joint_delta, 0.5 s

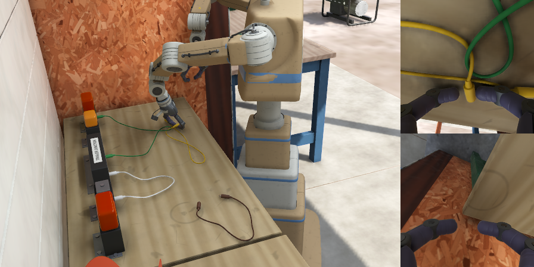R joints 110 18 -123 117 -71 -8 135, 387 -239 918, 23 -20 -95, 64 77 0, 24, tips 0 -20 130, 0 20 130. L joints 85 -6 -127 56 -42 30 -51, 398 18 799, -20 -30 -93, 83 -56 0, 19, tips 0 18 129, 0 -17 130. Torso joints 523. Base. Camera -98 1552 1631, 22 -85 -48, -97 -22 -6

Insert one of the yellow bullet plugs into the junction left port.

Ri500500500 L498499499498500500500489t500494500i500506500 B500500500
